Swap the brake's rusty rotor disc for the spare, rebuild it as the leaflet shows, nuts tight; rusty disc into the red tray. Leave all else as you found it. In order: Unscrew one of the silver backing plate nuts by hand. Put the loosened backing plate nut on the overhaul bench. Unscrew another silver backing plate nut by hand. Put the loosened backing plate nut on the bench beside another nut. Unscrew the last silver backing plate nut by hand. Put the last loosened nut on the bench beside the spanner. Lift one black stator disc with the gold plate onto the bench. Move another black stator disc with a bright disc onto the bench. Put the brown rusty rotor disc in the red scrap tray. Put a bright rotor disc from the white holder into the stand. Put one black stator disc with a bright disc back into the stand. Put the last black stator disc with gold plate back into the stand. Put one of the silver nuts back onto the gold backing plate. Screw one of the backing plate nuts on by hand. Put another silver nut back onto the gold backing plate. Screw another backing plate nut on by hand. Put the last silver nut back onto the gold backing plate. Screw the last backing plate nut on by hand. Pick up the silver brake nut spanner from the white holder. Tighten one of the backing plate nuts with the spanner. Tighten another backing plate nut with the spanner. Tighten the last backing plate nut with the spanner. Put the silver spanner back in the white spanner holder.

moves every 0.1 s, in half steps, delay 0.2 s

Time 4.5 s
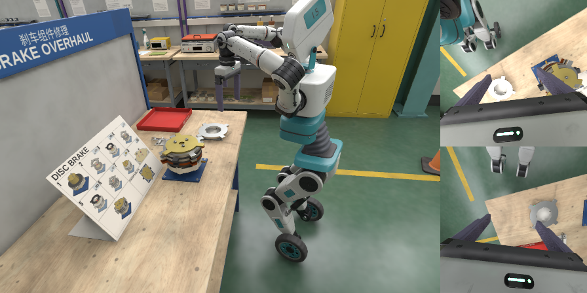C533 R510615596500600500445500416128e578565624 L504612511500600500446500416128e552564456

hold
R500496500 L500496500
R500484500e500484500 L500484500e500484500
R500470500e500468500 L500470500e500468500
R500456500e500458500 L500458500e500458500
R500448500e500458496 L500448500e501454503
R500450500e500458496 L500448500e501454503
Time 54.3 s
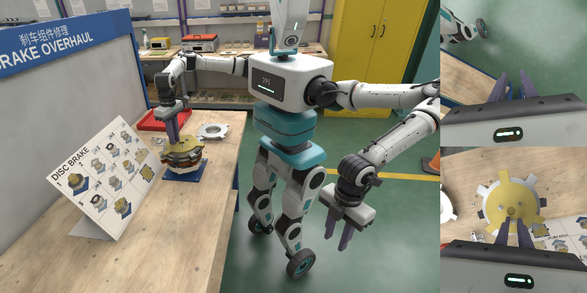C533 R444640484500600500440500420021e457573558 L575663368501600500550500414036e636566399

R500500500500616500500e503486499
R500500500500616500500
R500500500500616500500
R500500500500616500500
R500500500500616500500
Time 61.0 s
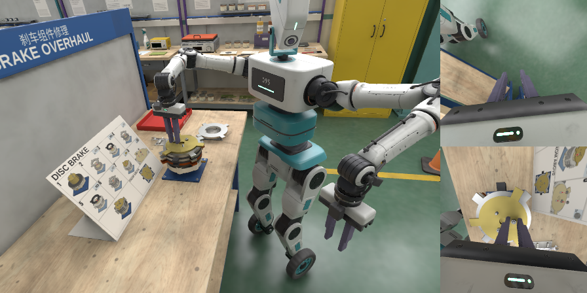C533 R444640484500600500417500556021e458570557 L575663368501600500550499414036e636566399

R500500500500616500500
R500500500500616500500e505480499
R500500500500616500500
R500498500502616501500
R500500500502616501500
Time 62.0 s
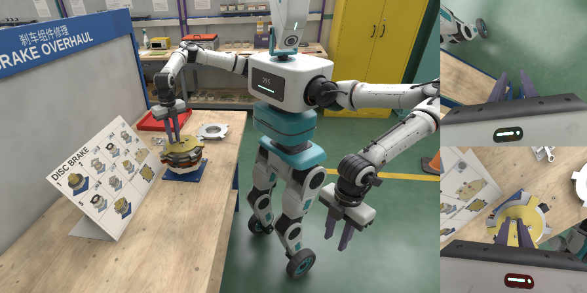C533 R443640484500600500586500552020e459564556 L575663368501600500550499414036e636566399

hold
hold
R500500500500492500500
R500500500500452500500
R500500500500408500500
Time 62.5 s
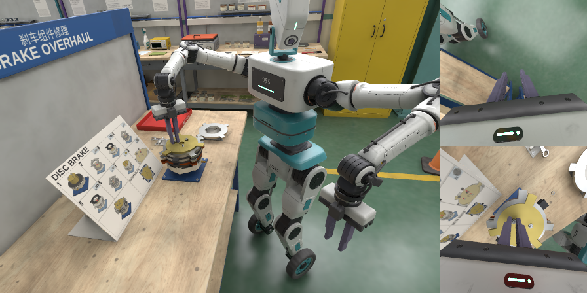C533 R444640483500600500588500548013e459563556 L575663368501600500550500414036e636566399

R500500500500388500500
R499500502500384500500
R500500500500384500500
R498500499500384500500e498506499
R498500499500384500500
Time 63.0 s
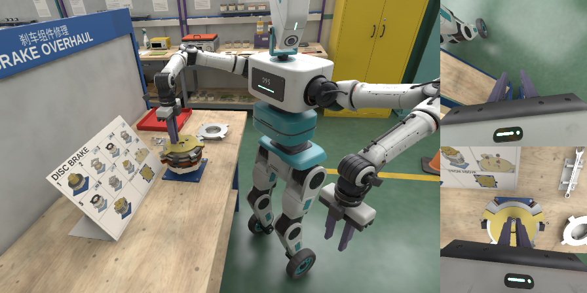C533 R444640484500600500518500598012e458566557 L575663368501600500550500414036e636566399

R498500499500384500500
R498500499498384499500
R498500499498382499500
R498500499500382500500
R498500499500384500500
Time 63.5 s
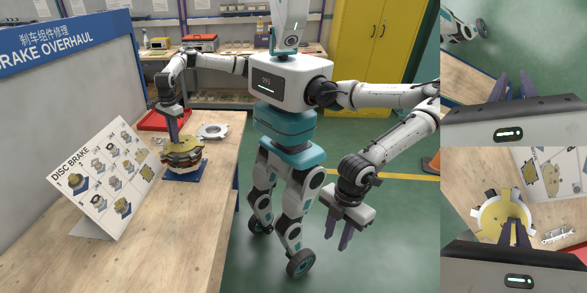C533 R444640484500600500415500552013e457570557 L575663368501600500550499414036e636566399

R499500497498384499500e499504502
R499500497498384499500
R499500497500384500500
R501500498500384500500
R501500498498384499500
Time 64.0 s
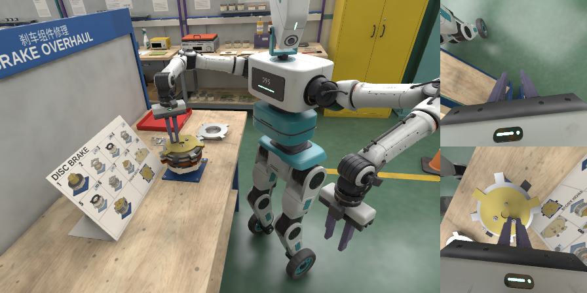C533 R444640484500600500409500458012e457572557 L575663368501600500550499414036e636566399

R501500498498384499500
R501500498500384500500
R501500498500382500500e500502500
R501500498500382500500
R500500500500384500500
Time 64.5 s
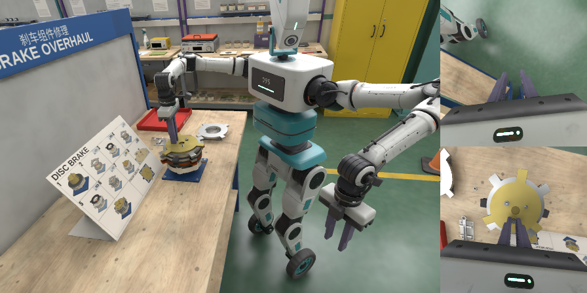C533 R443640484500600500495500400012e456575558 L575663368501600500550499414036e636566399

R500500500500384500500
R500500500500392500510
R500500500500432500508
R500500500500476500500
hold
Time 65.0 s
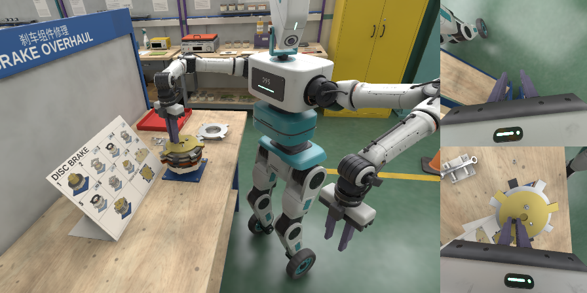C533 R443640483500600500584500446018e456577557 L575663368501600500550500414036e636566399

R502500501500508500500
R500500500500548500500
R500500500500592500500e502490501
R500500500500612500500
R500500500500616500500
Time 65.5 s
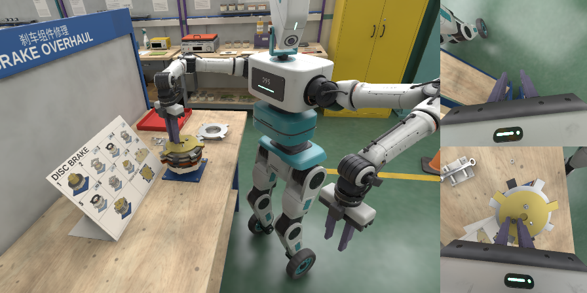C533 R443640484500600500570500429020e456577558 L575663368501600500550499414036e636566399

R500500500500616500500
R500500500500616500500
R500498500500618500500e502488501
R500500500500618500500
R500500500500616500500
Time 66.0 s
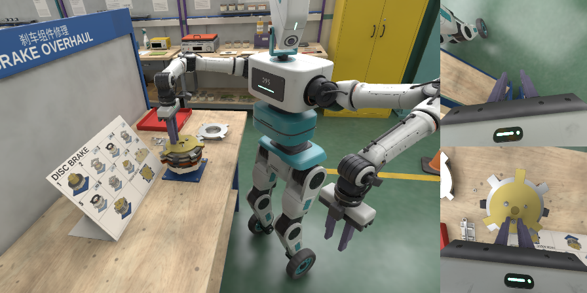C533 R444640484500600500459500409020e457574557 L575663368501600500550499414036e636566399

R500500500500616500500
R500500500500616500500
R500500500499616502500e503484502
R500500500499616502500
R500500500500616500500
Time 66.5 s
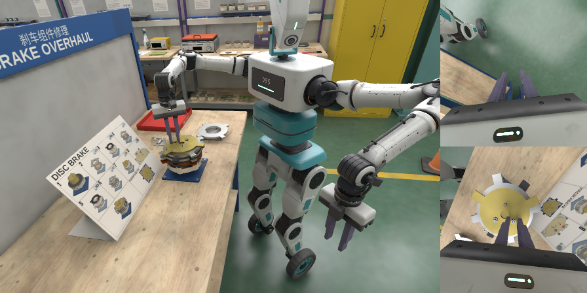C533 R444640484500600500401500483020e457572557 L575663368501600500550499414036e636566399

R500500500500616500500
R500500500500616500500
R500500500500616500500
R500500500500616500500e504484500
R500500500500616500500
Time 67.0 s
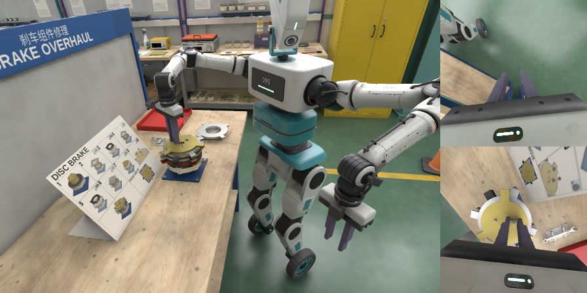C533 R444640484500600500448500586020e458569557 L575663368501600500550499414036e636566399

R500498500500616500500
R500500500500618500500
R500500500500618500500
R500500500500616500500
R500500500500608500480
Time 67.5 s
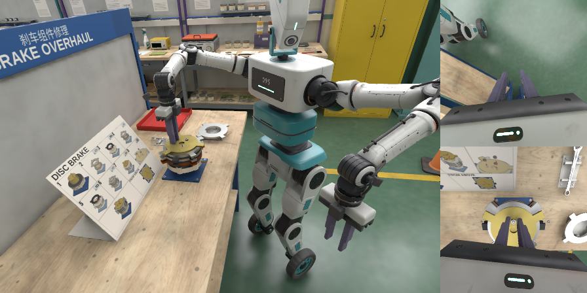C533 R444640484500600500543500590020e458566557 L575663368501600500550500414036e636566399

R500500500500568500500e505486496
hold
hold
R500500500500500500500
hold
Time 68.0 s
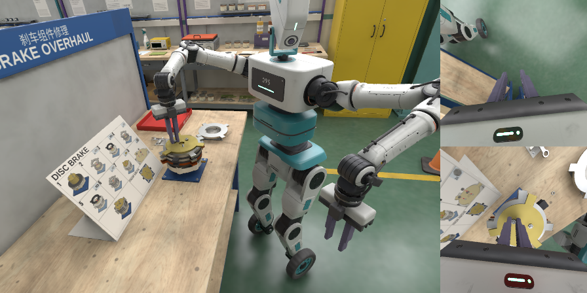C533 R444640484500600500588500548013e459563557 L575663368501600500550500414036e636566399

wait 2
R500500500500452500500
R500500500500402500500
R500500500500384500500
R500500500500384500500
R500500500500384500500
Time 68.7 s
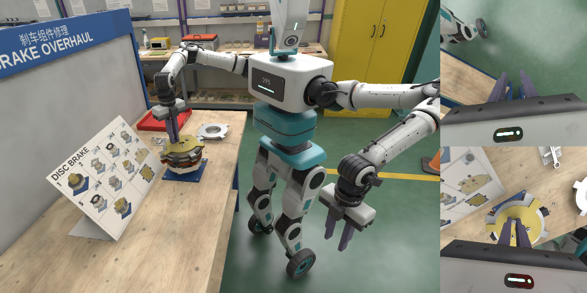C533 R444640484500600500566500575013e459565557 L575663368501600500550499414036e636566399

R500500500500384500500
R500500500500384500500e497508501
R500500500500384500500
R500500500500384500500
R500500500500384500500
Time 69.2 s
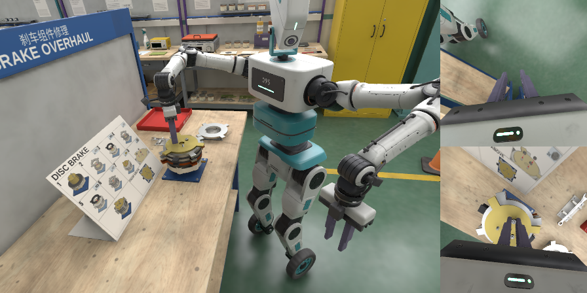C533 R444640484500600500464500593013e458568557 L575663368501600500550499414036e636566399

R500500500500384500500
R500500500500384500500e499506502
R500500500500384500500
R500500500500384500500
R500500500500384500500
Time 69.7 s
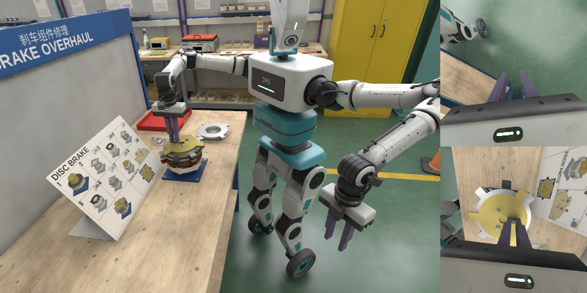C533 R444640484499600500400499500013e457571557 L575663368501600500550500414036e636566399

R500500500501384498500
R500500500501384498500
R500500500500382500500e499504502
R500500500500382500500
R500500500500384500500
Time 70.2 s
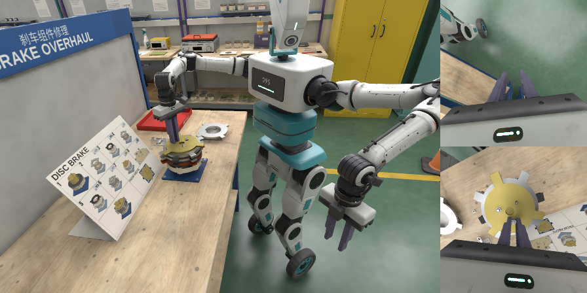C533 R444640484500600500444500417013e457574558 L575663368501600500550500414036e636566399

R500500500500384500500
R500500500500384500500
R500500500500384500500e500502500
R500500500500392500510
R500500500500432500508
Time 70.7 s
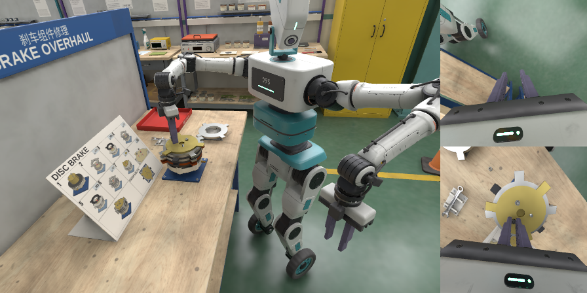C533 R444640484500600500548500412012e456576558 L575663368501600500550499414036e636566399

R500500500500474500500
hold
R500500500500508500500
R500500500500550500500
R500500500500594500500
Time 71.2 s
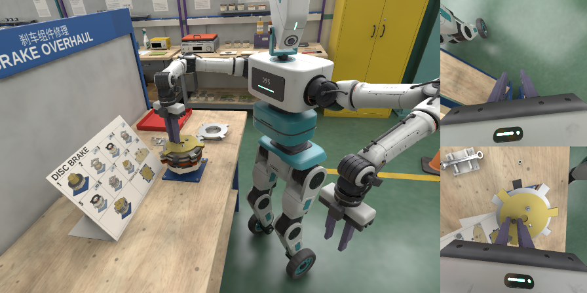C533 R444639484500600500586500448020e456576558 L575663368501600500550500414036e636566399

R500500500500612500500
R501500498500616500500e502490501
R501500498500616500500
R500500500500616500500
R500500500500616500500
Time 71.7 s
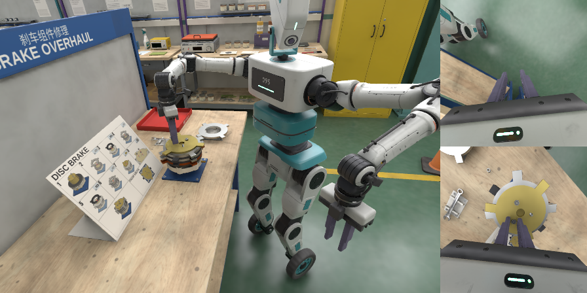C533 R444640484500600500523500403020e456575558 L575663368501600500550499414036e636566399

R500498500500616500500e503486499
R500500500500616500500
R498500499500618500500
R499500502498618499500
R499500502500616500500
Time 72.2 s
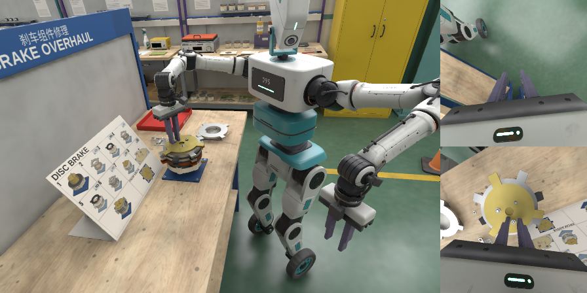C533 R444639483500600500425500434020e457572557 L575663368501600500550500414036e636566399

R500500500500616500500
R501500498500616500500e503488499
R500500500500616500500
R500498500500616500500
R500500500500616500500
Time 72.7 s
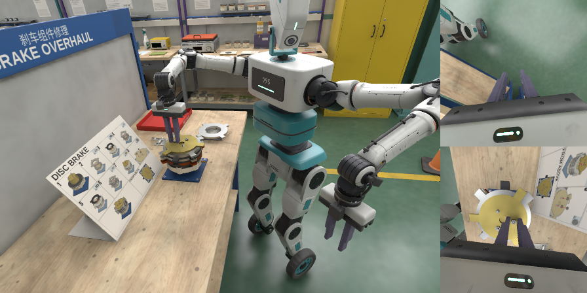C533 R444640484500600500407500537020e457571557 L575663368501600500550500414036e636566399

R500500500500616500500e504484498
R500500500502616501500
R500500500502616501500
R500500500500616500500
R500500500500616500500
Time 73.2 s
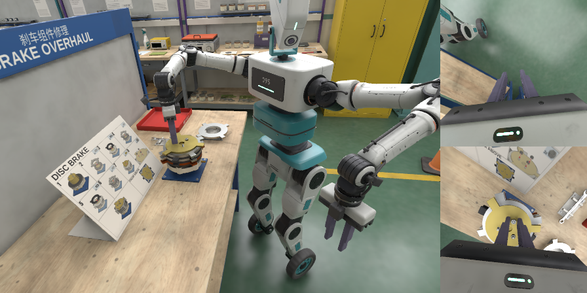C533 R444639484500600500489500599020e458567557 L575663368501600500550499414036e636566399

R500500500500616500500
R500500500500608500480
R500500500500568500500
R500500500500526500500e504490498
hold
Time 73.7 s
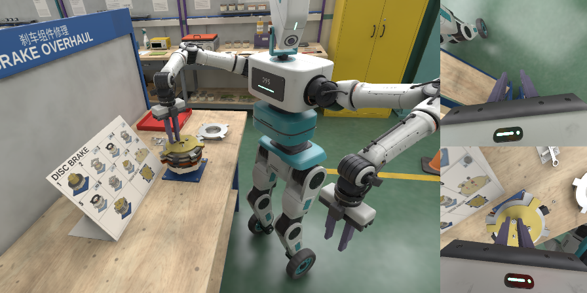C533 R443639484500600500582500557020e459564557 L575663368501600500550499414036e636566399

hold
hold
R500500500500492500500
R500500500500452500500
R500500500500408500500
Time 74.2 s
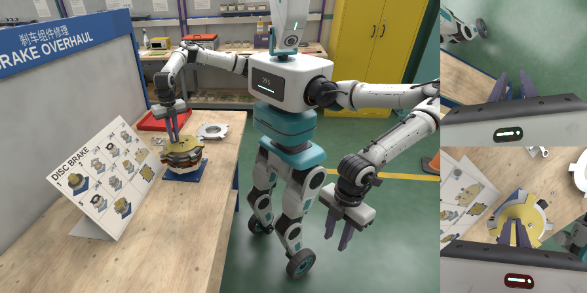C533 R444640484500600500588500548013e459563557 L575663368501600500550500414036e636566399

R500500500500390500500
R500498500500386500500
R500498500500386500500
R500498500500386500500
R500498500500386500500
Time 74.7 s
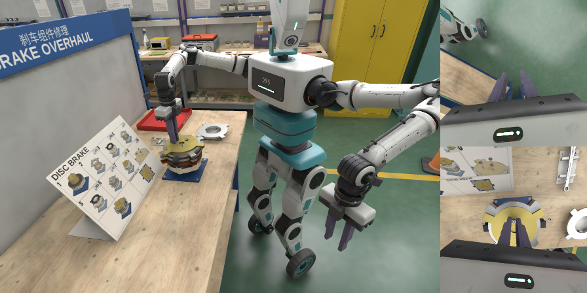C533 R444639484500600500519500598013e458567557 L575663368501600500550500414036e636566399

R500498500500384500500e499504502
R500498500500384500500
R500498500500386500500
R500498500498386499500
R500498500498386499500
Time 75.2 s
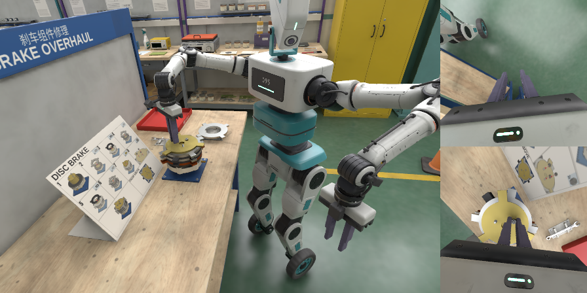C533 R444639484500600501430499571013e458569557 L575663368501600500550499414036e636566399

R500498500500386500500
R500500500500386500500
R500500500500384500500e500500500
R500500500500384500500
R500500500500386500500
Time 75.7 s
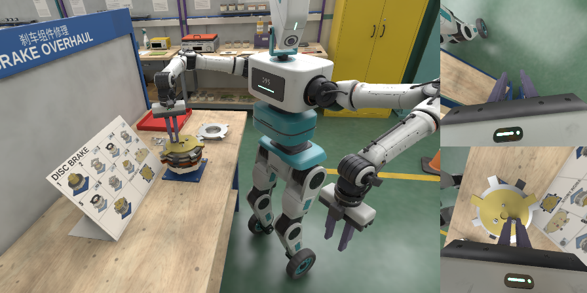C533 R444639484500600500404500473013e457573558 L575663368501600500550500414036e636566399

R500500500500386500500
R500500500500386500500
R500500500500384500500
R500498500500384500500
R500500500500394500500
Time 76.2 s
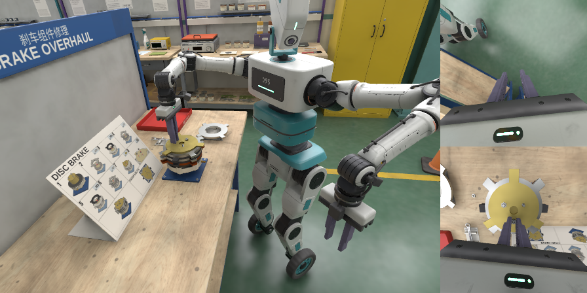C533 R444639484500600500478500402013e457574558 L575663368501600500550500414036e636566399

R500500500500434500500
R500500500500476500500
hold
hold
R501484503500502500500
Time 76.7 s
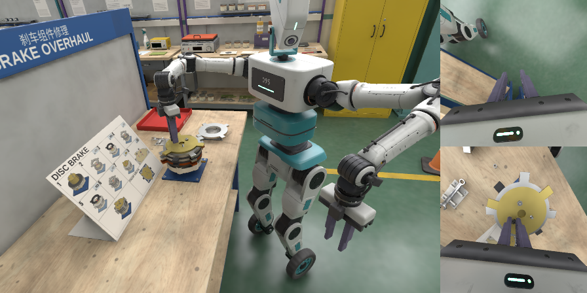C533 R444639484500600500549500413013e456576558 L575663368501600500550500414036e636566399

R502470508500510500500
R507476527500530500500e501480526
R515490550500554500500
R521498575500580500500
R527500592501598498500
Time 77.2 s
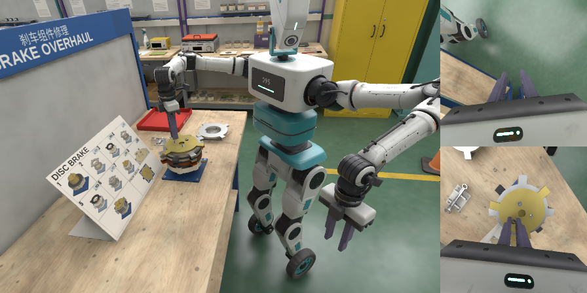C533 R444635486500600500540500408013e456573561 L575663368501600500550500414036e636566399

R530500603501610498500
R531502606501616498500e521498603
R530516600501616498500e526506598
R527536589501614498500e527518585
R518572564501608498500e520526560
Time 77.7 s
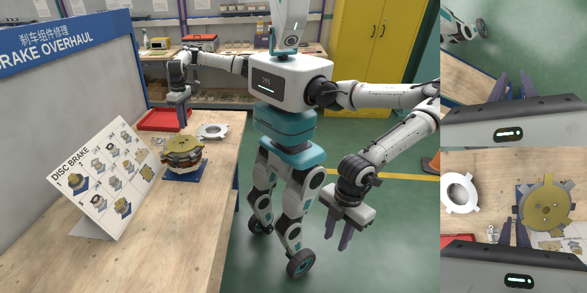C533 R452635511499600499452499412013e460573586 L575663368501600500550500414036e636566399

R510602538501596498500e510536534
R506618517501580498500e501542514
R501620505500568500500e495540497
R500604500499554502500e494532494
R500580500499540502500
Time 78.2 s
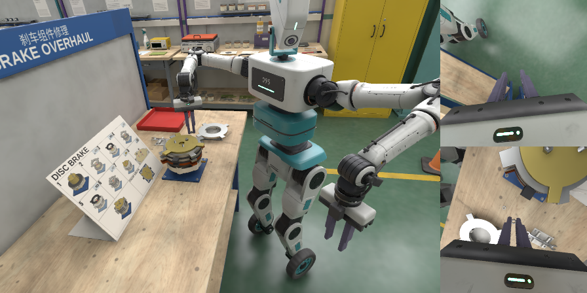C533 R456656526500600501401500487013e464581600 L575663368501600500550500414036e636566399

R500554500499522502500
R500534500500508500500
R500516500
hold
hold
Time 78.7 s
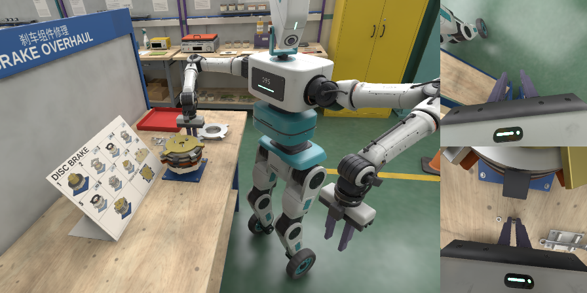C533 R457676526500600501402500518013e463587597 L575663368501600500550499414036e636566399

R500498500500500500512
hold
hold
hold
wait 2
R500498500500502500500
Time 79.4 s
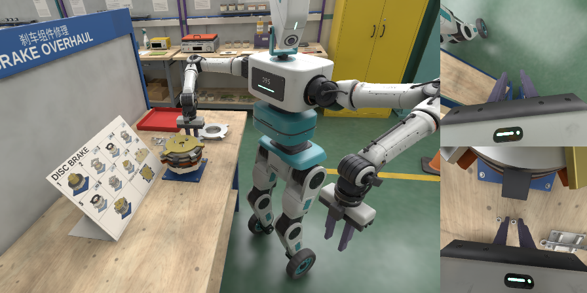C533 R457676526500600501402500518025e462588597 L575663368501600500550500414036e636566399

R498486499499512502500
R498470499499526502500
R500446500500548500500
R502424501499566497500
R500404500500586500500e507462508
R501390498500600500500
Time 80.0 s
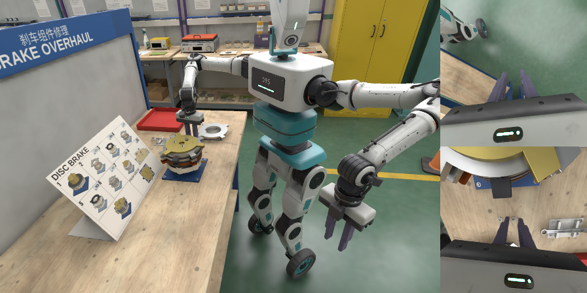C533 R456667526500600500410500544025e463586598 L575663368501600500550499414036e636566399

R501388491501606498500
R499400481501608498500
R500424461501610498500e487458458
R501450438501612498500e482458436
R500476417502612501500
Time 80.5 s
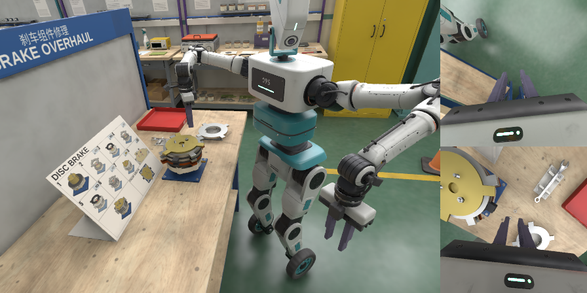C533 R456640523500600500484500599025e464576599 L575663368501600500550499414036e636566399

R499494402502610501500
R499502398500606500500
R501506403498598499500
R500510421499580502500
R499514442499560502500
